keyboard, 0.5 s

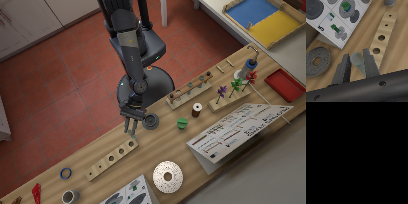R -191 817 213, -27 58 -77, -94 0 33, 25. Base. Camera 1815, -9 91 40, 100 10 0

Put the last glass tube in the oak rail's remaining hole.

> d93 r34 w60 e1 x5
